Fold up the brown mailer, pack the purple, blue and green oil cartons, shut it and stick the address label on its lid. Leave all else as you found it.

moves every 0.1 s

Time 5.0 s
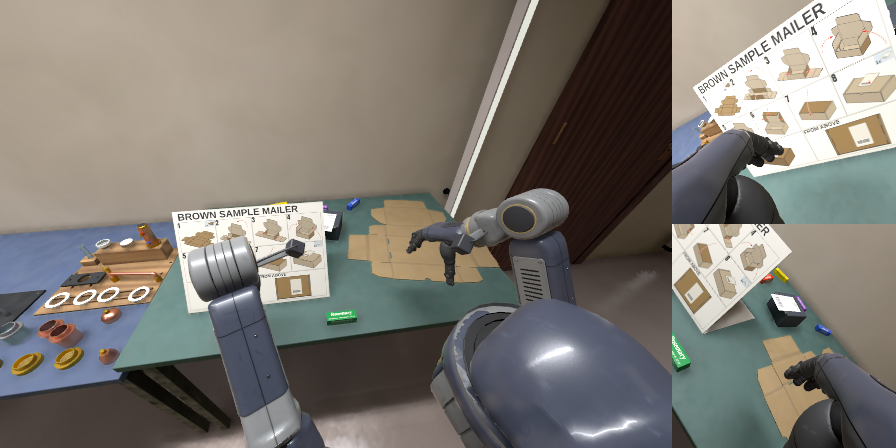C536 R549599340500600500451500587096t515488623i521606624m504606625r487607622l472604602e587609281 L447604324500600500549500413096t515512623i521394624m504394625r487393622l472396602e485607253 E470537

R500499499 L500499499
E510504
E536513
R499499498 L499500498 E568526
E593535
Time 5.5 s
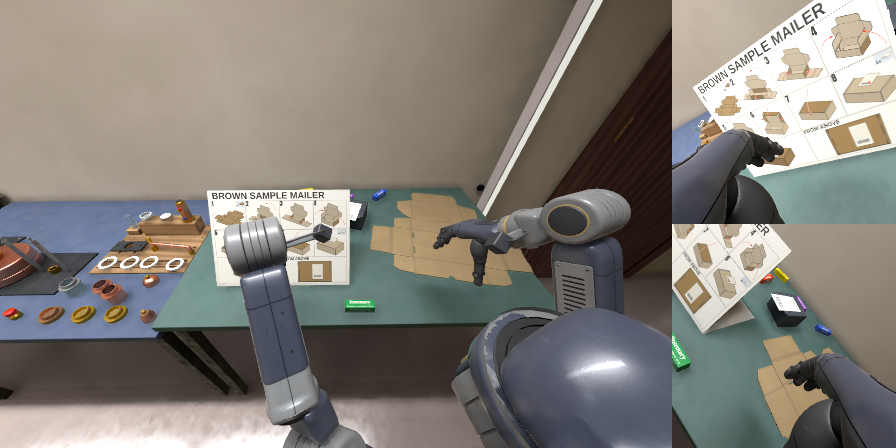C540 R567597330500600500467500594096t515488623i521606624m504606625r487607622l472604602e595608265 L464603331500600500534500406096t515512623i521394624m504394625r487393622l472396602e489605254 E480541

E599538
E584532
E553520
hold
hold
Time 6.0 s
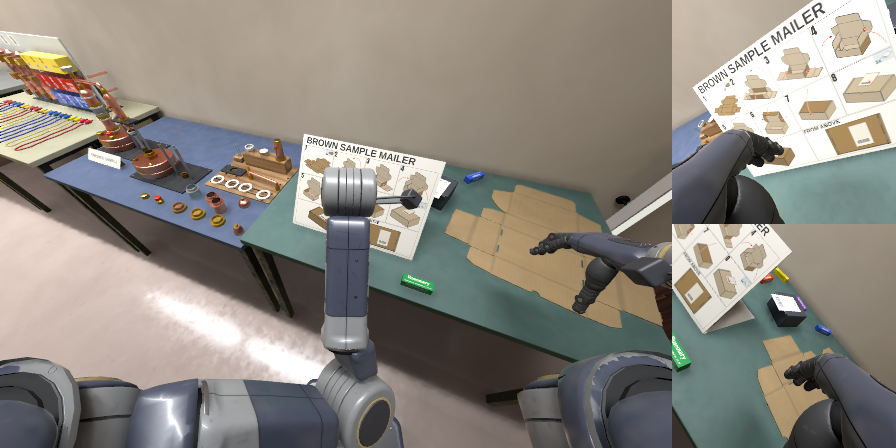C548 R597594300500600500500500600096t515488623i521606624m504606625r487607622l472604602e601605229 L501600336500600500500500400096t515512623i521394624m504394625r487393622l472396602e498603255 E500549

hold
hold
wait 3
B500496498
B501489494
B502480490
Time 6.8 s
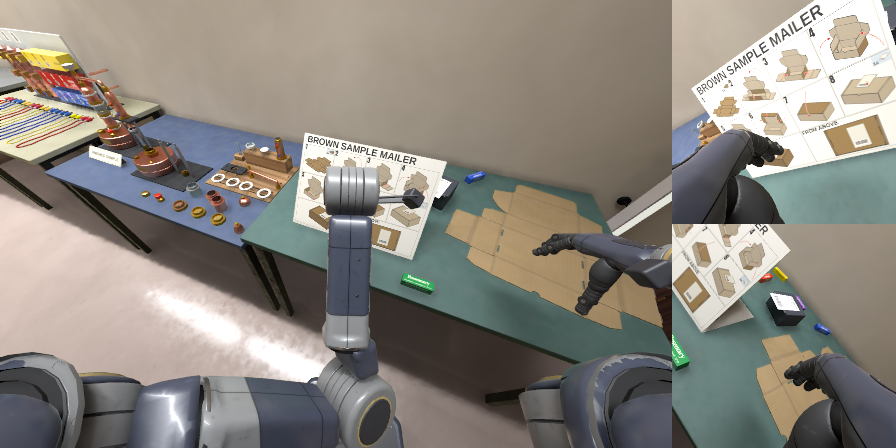C548 R598594299500600500501500600096t515488623i521606624m504606625r487607622l472604602e603605229 L502600336500600500499500400096t515512623i521394624m504394625r487393622l472396602e499603255 E500549

B503473486
B503467483
B504461480
B504455477
B504450474
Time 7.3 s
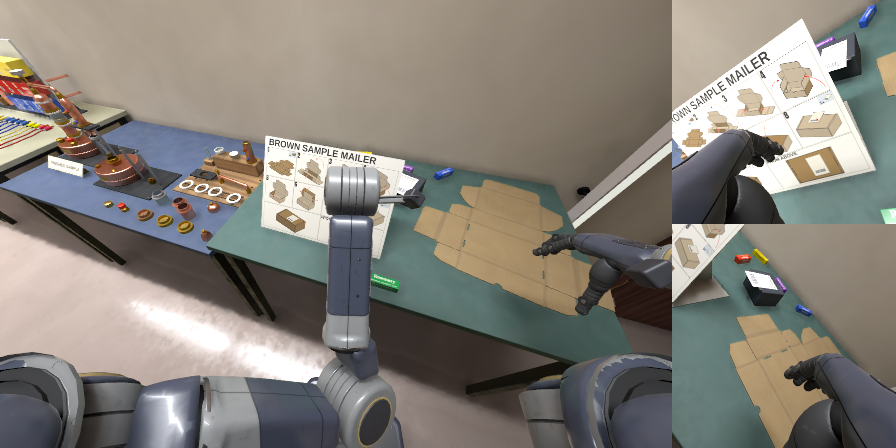C548 R598594299500600500501500600096t515488623i521606624m504606625r487607622l472604602e602605229 L502600336500600500499500400096t515512623i521394624m504394625r487393622l472396602e499603255 E500549

B504446472
B505442470
B505440469
B505438468
B505438468
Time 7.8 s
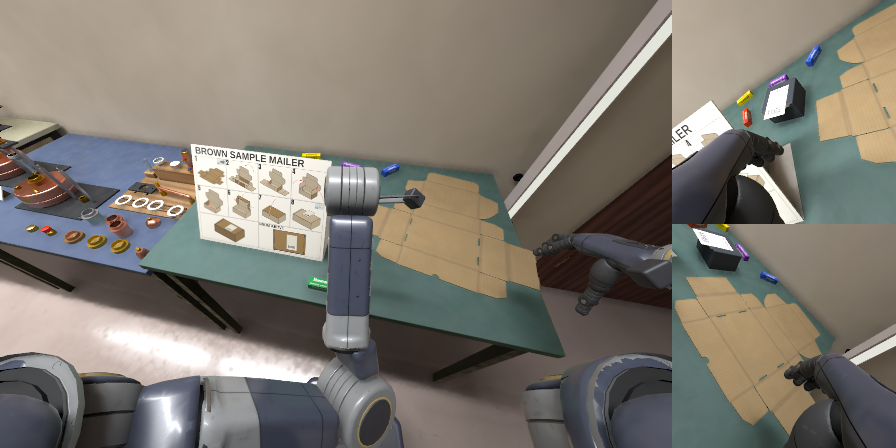C548 R598594299500600500501500600096t515488623i521606624m504606625r487607622l472604602e601605228 L501600336500600500499500400096t515512623i521394624m504394625r487393622l472396602e498603255 E500549

B505438468
B505440468
B505442469
B504445471
B504448474
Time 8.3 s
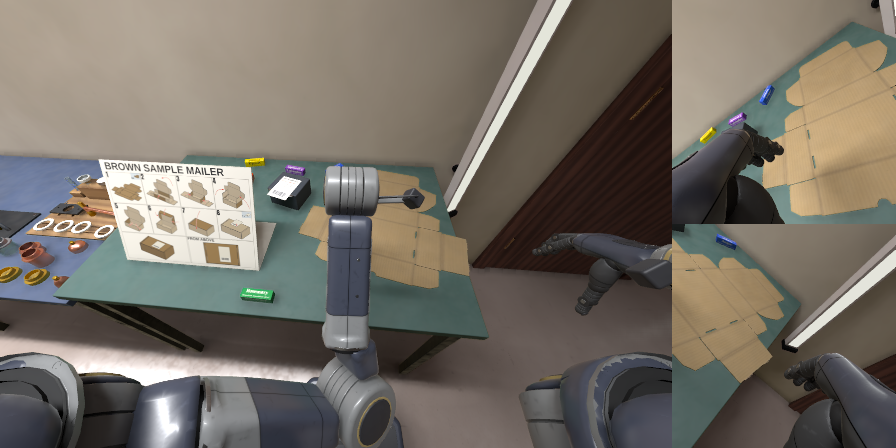C548 R597594299500600500501500600096t515488623i521606624m504606625r487607622l472604602e601605228 L501600336500600500499500400096t515512623i521394624m504394625r487393622l472396602e498603255 E500549

B504453476
B504459479
B503466482
B503472485
B502479489
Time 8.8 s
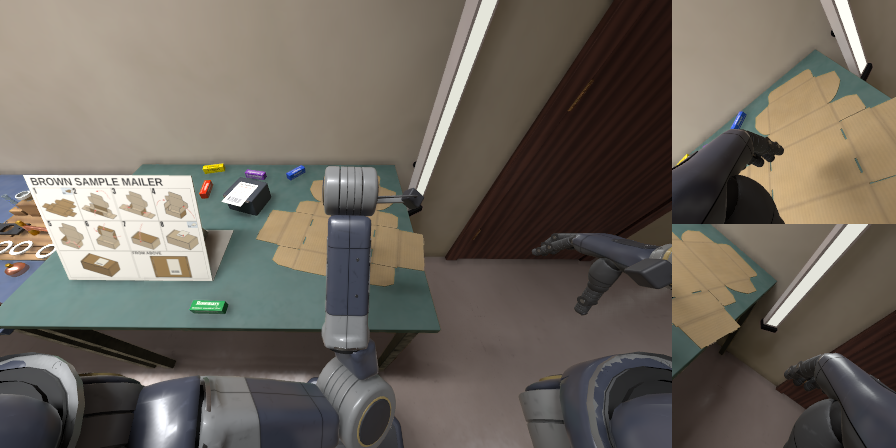C548 R597594299500600500501500600096t515488623i521606624m504606625r487607622l472604602e601605229 L501600336499600500499500400096t515512623i521394624m504394625r487393622l472396602e497603255 E500549

B501486493
hold
hold
hold
hold
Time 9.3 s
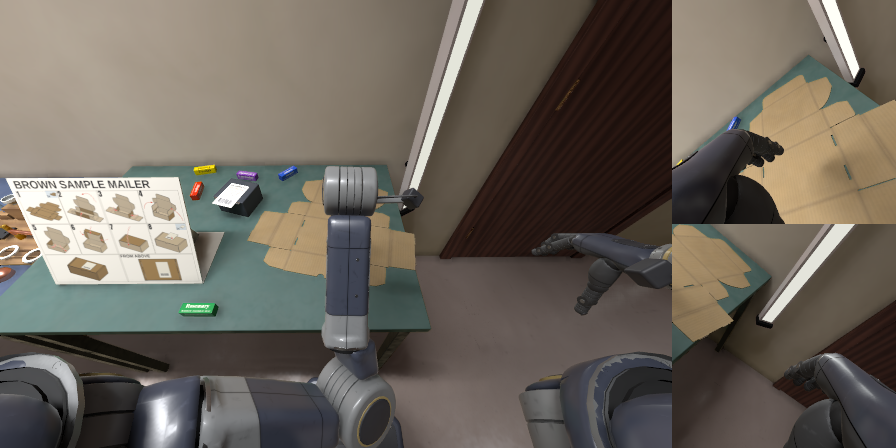C548 R597594299500600500501500600096t515488623i521606624m504606625r487607622l472604602e602605229 L501600336500600500499500400096t515512623i521394624m504394625r487393622l472396602e498603255 E500549

hold
hold
L500499499
hold
hold
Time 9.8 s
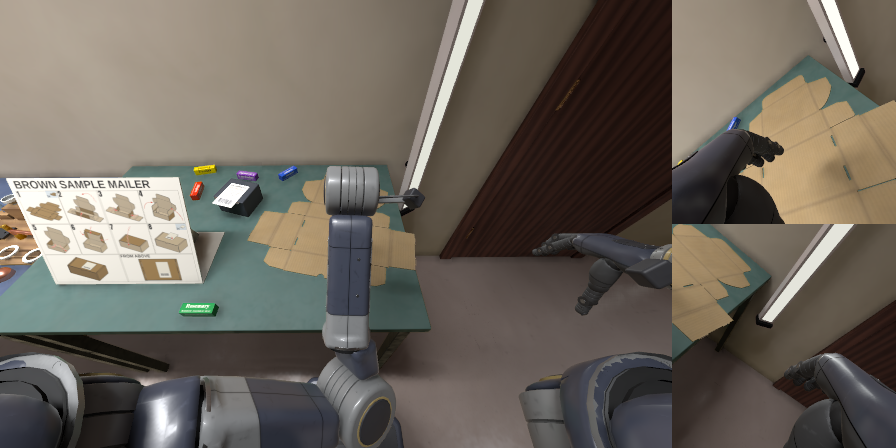C548 R597594299500600500501500600096t515488623i521606624m504606625r487607622l472604602e601605229 L501600336500600500499500400096t515512623i521394624m504394625r487393622l472396602e498603255 E500549

hold
R488505516503499500500 L488505516503504499500
R477510533506498501500 L476510533507509498500
R471512541506497501500 L469513541508511497500
R471512540506497500500 L469513541508510497500
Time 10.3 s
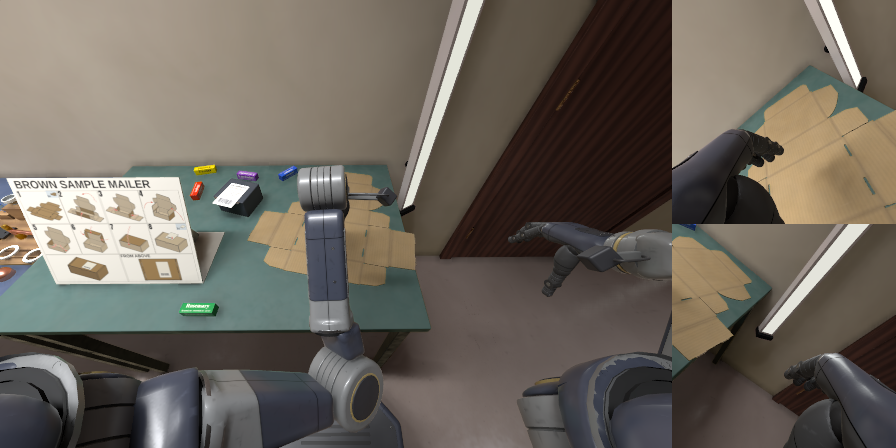C548 R590598311499600506498494600096t515488623i521606624m504606625r487607622l472604602e599608235 L493604348503600507489507401096t515512623i521394624m504394625r487393622l472396602e494605262 E500549

R472512538507497500500e491510518 L471512539508510497500
R473512538507497501500e491510517 L471511538509511497500
R473512539507497501500e490510518 L471512539509511497500
R473512539508497501500e489509519 L470513540508510497500
R473512539508497500500 L470513540508510497500
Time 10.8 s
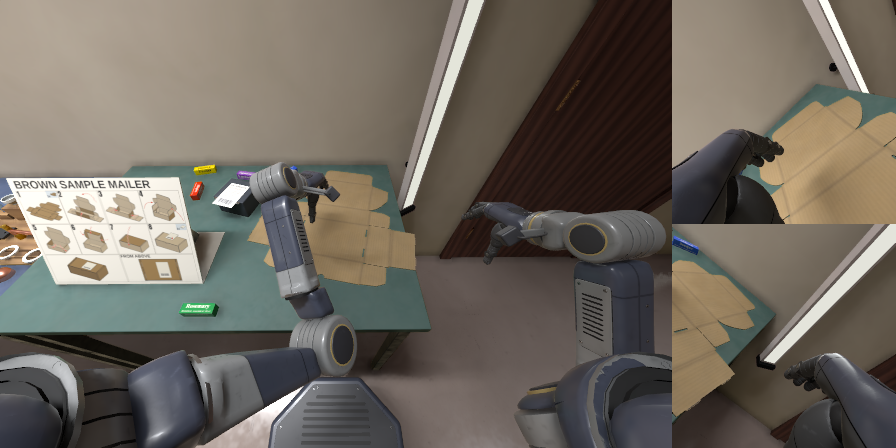C548 R576605333497598518493482598096t515488623i521606624m504606625r487607622l472604602e595613246 L479611370510597520470522407096t515512623i521394624m504394625r487393622l472396602e485607276 E500549

R473512539507497500500 L471512539509511497500e480496529
R473512539507497501500 L471512539509511497500e478493530
R473512539507498501500 L471512540509510497500e474491531
R473512539507498501500 L471513540508510497500
R473512540507497501500 L471513540508510497500
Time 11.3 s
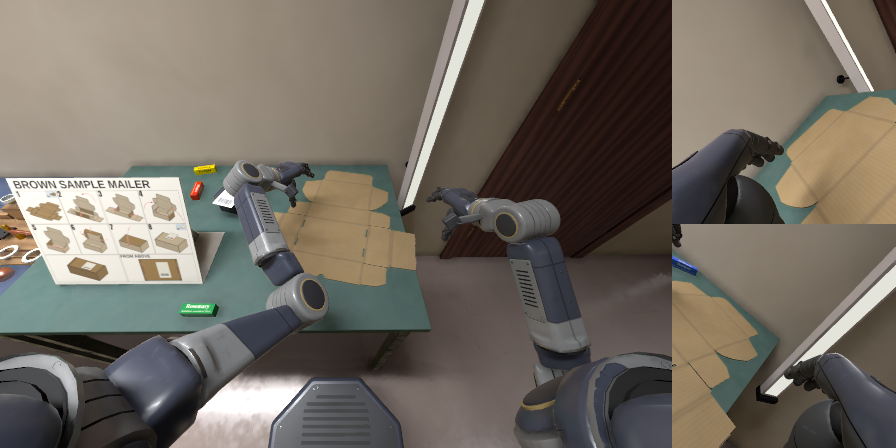C548 R561612356495596529488470595096t515488623i521606624m504606625r487607622l472604602e590616257 L464618393521593531455537419096t515512623i521394624m504394625r487393622l472396602e472603293 E500549

R473513540507497501500 L471512540509510497500
R474513539508498501500 L473511537508510497500
R474512539508498501500e491498522 L483507522505507498500
R474512539507497500500 L494501506
R475512539507497500500 L501499499
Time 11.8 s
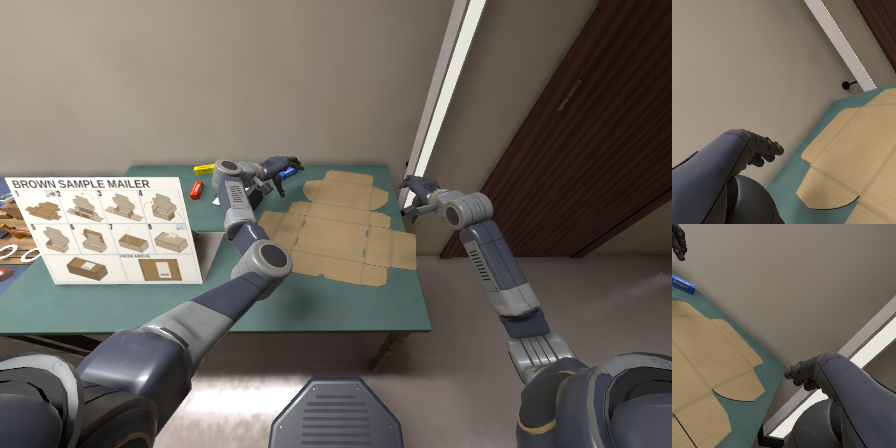C548 R547619378492591540482459590096t515488623i521606624m504606625r487607622l472604602e585615268 L454622408529588537446547430096t515512623i521394624m504394625r487393622l472396602e457596304 E500549

R477511537507498501500
R485506523505499501500
hold
R502498500
R502499499
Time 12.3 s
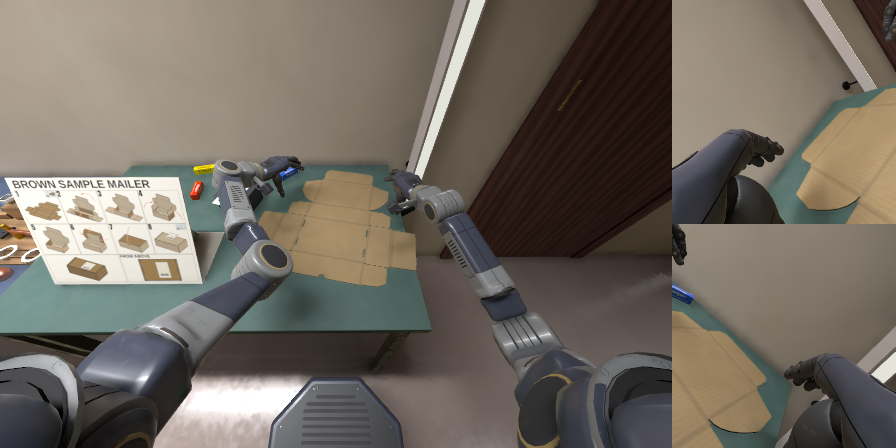C548 R540622389490588546481453586096t515488623i521606624m504606625r487607622l472604602e581614275 L454622408529588537446547430096t515512623i521394624m504394625r487393622l472396602e456596304 E500549

hold
hold
L499499499
L499498498
hold
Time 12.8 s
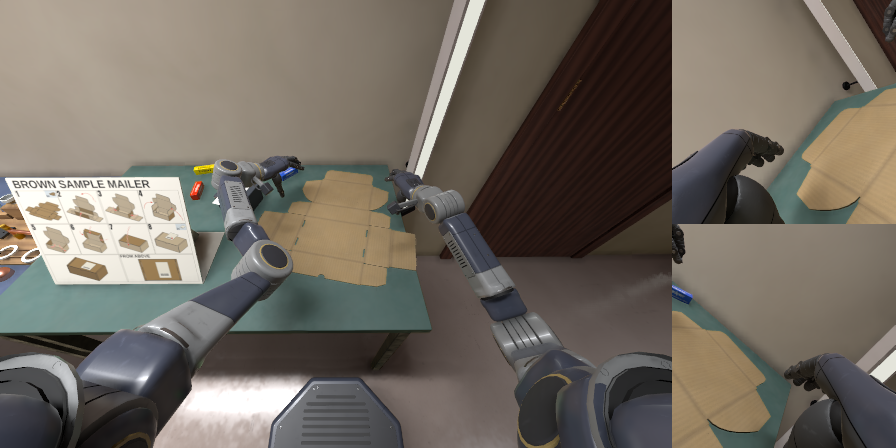C548 R540622389490588546481453586096t515488623i521606624m504606625r487607622l472604602e581614275 L454622408529588537446547430096t515512623i521394624m504394625r487393622l472396602e456596304 E500549

hold
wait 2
Le492507497
Le487512495
Le484513494
Le484511495
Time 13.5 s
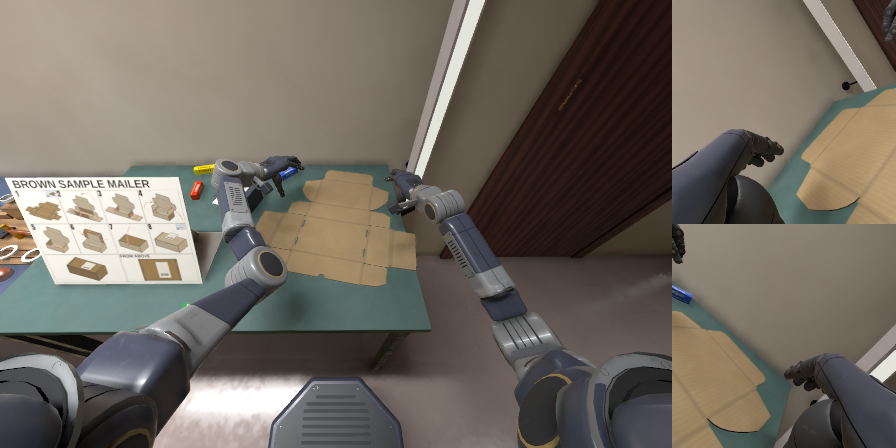C548 R540622389490588546481453586096t515488623i521606624m504606625r487607622l472604602e581614275 L454622408529588537446547430096t515512623i521394624m504394625r487393622l472396602e452600303 E500549

Le484509496
Le483508496
L500499499501500500500e483508496
Le483507496
hold
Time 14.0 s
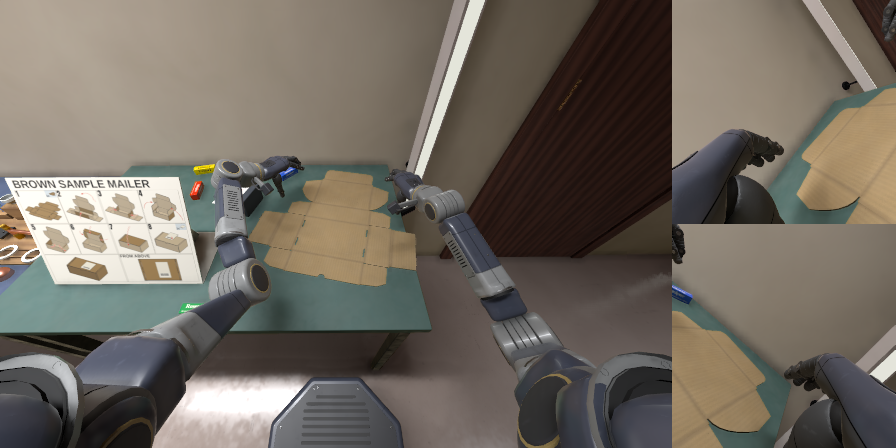C548 R540622389490588546481453586096t515488623i521606624m504606625r487607622l472604602e581614275 L454622408529588537446547430096t515512623i521394624m504394625r487393622l472396602e443606300 E500549

Le493500500
hold
hold
hold
hold
Re492505501
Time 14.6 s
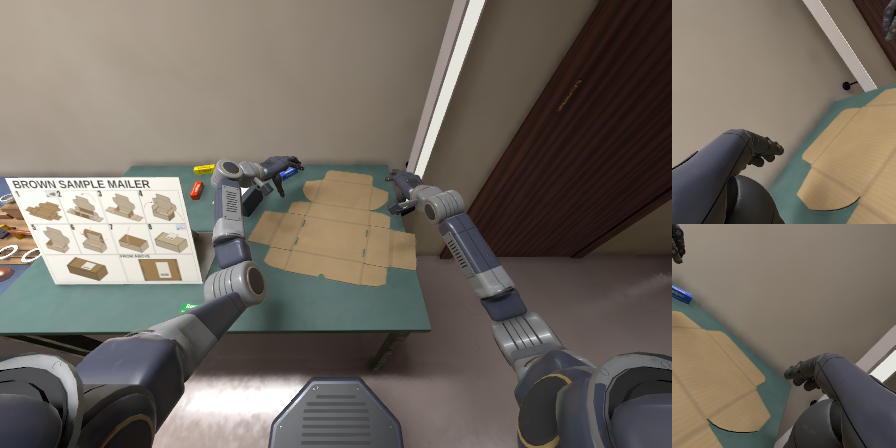C548 R540622389490588546481453586096t515488623i521606624m504606625r487607622l472604602e581614275 L454622408529588537446547430096t515512623i521394624m504394625r487393622l472396602e442606300 E500549

Re482511500
Re477513499
Re477512500
Re478510500
Re478509500
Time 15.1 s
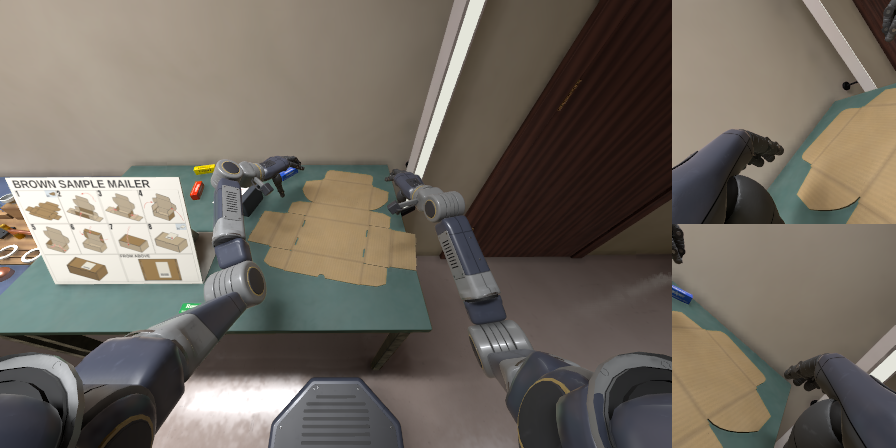C548 R540622389490588546481453586096t515488623i521606624m504606625r487607622l472604602e570620274 L454622408529588537446547430096t515512623i521394624m504394625r487393622l472396602e442606300 E500549

Re478507501
Re479506501
Re483504502
hold
hold
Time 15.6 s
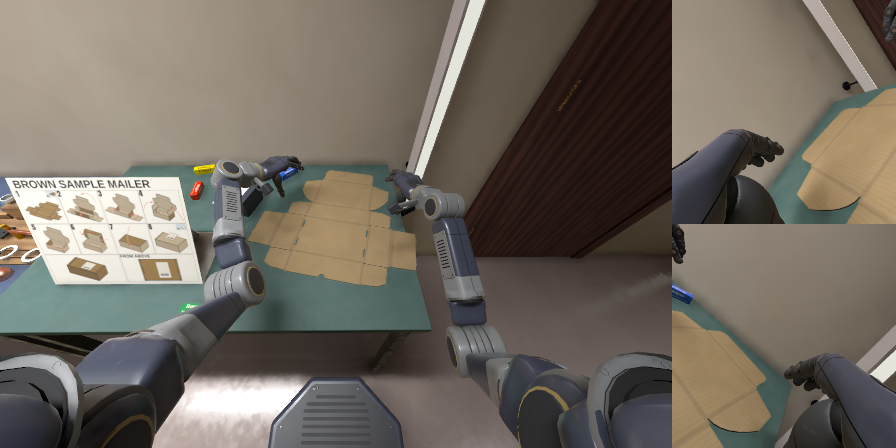C548 R540622389490588546481453586096t515488623i521606624m504606625r487607622l472604602e561624274 L454622408529588537446547430096t515512623i521394624m504394625r487393622l472396602e442606300 E500549

hold
R500512499 L500513499
R499525499 L499526499
R499532499 L499532499
R499530500 L499529499
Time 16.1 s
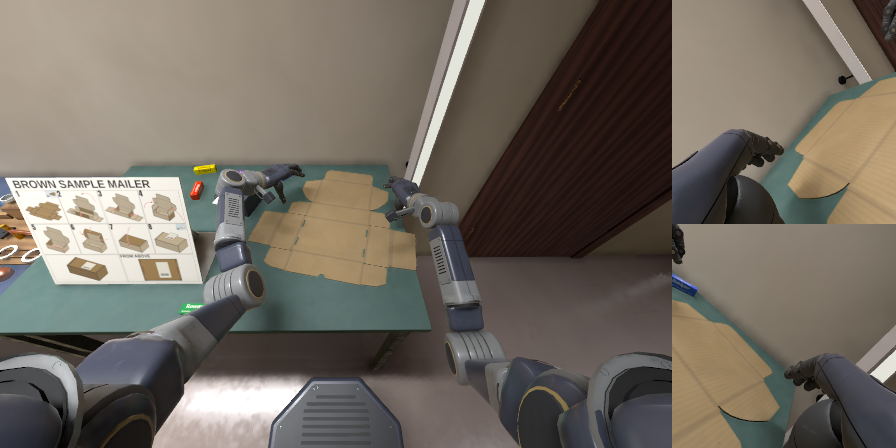C548 R540631389490588546481453586096t515488623i521606624m504606625r487607622l472604602e560625271 L454631408529588537446547430096t515512623i521394624m504394625r487393622l472396602e441608299 E500549

R499526499 L499526498
R500519499 L499520498
R500511498 L500510499
hold
L501503499
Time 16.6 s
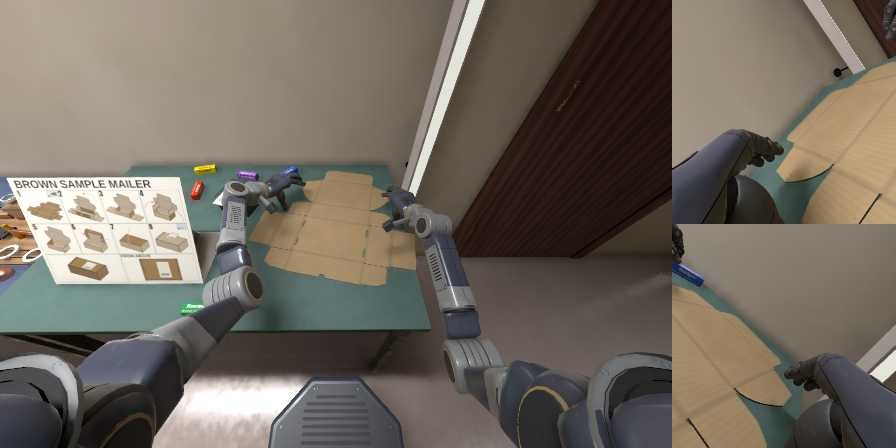C548 R540639389490588546481453586096t515489623i521606624m504606625r487607622l472604602e559627269 L454639408529588537446547430096t515512623i521394624m504394625r487393622l472396602e441608299 E500549

hold
Rt500498499 L501503498500500500500
R496503496 L502502494
R493502493500499500500t500498499 L503501489500499500500
R492502494500496500500 L501501480500496499500t501503499
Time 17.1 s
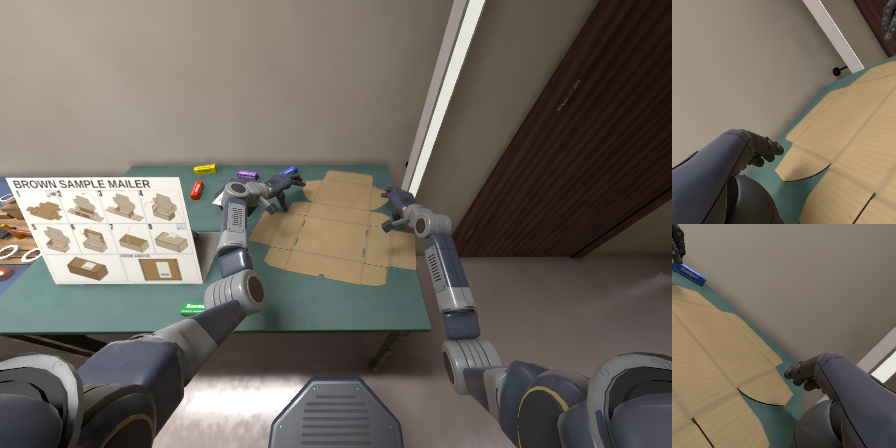C548 R539639388490589545480454586096t512490623i521606624m504606625r487607622l472604602e559627268 L454639406528589537446547429096t513510624i521394624m504394625r487393622l472396602e442611296 E500549

R493502496501492501500t503496499 L497501472500493499500t502503499
R494502496501491501500t504496499 L494501468500491500500t502504499
R495502497500491500500t505496499 L493501468500491500500t503505499
R494502497500490500500t505495499 L493501469500491499500t503505499
R494502498500491501500t505495499 L493501472500491499500
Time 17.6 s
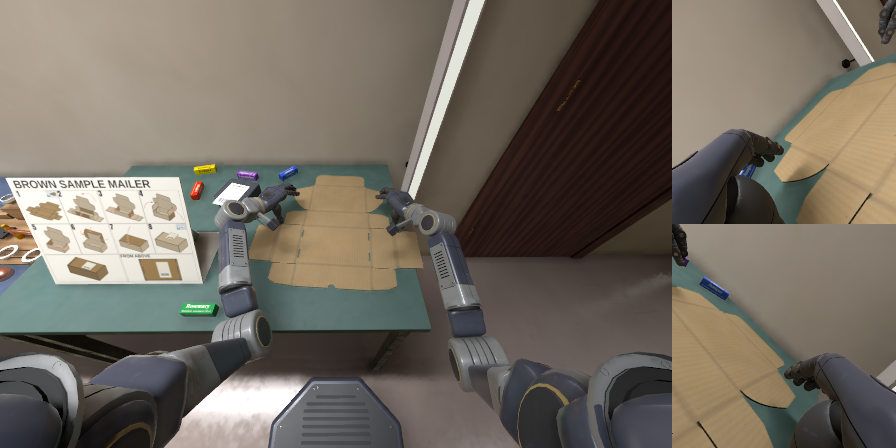C548 R536639387483588543467453582096t513489623i521606624m504606625r487607622l472604602e562626269 L451639391522588542458547422096t515511623i521394624m504394625r487393622l472396602e446624279 E500549

R496502498500494501500t505496499 L496501482t502504499
L499501492
Rt505498499 L500501498500500500500
R498502498
Rt505499499 B499500500
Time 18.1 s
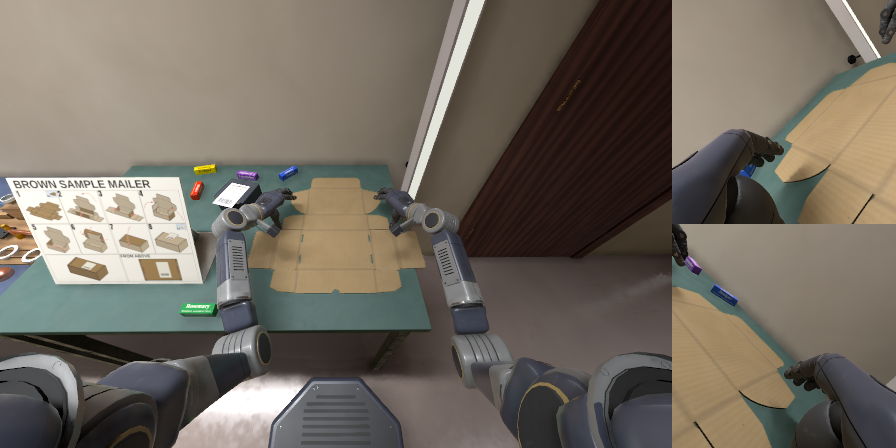C548 R536639387481588542463453580096t516487622i521606624m504606625r487607622l472604602e563625270 L449639387520588542462547420096t516513623i521394624m504394625r487393622l472396602e446626274 E500549

Rt505500499 L500501498 B492500500
Rt503500500 B480500500
Rt505500500 B466500500
Rt501499500 B453500500
Rt504499499 B444500500
